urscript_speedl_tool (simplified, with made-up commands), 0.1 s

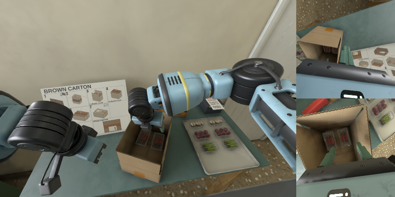R 26 450 329, 26 94 22, 94 -19 -29, 66. L -160 378 180, 10 97 23, -94 2 34, 0. Base. Head -9 40. Camera 621, 0 64 76, 100 0 0

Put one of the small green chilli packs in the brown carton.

right: speedl(in_tool([0.055, 0.069, -0.205, 0.13, -0.04, 0.21]), a=5)
right: rq_move(102)
left: speedl(in_tool([0.000, 0.000, 0.000, 0.00, 0.00, 0.00]), a=5)
left: rq_move(254)
set_base([0.000, 0.000, 0.00])
set_head([0.00, 0.00])
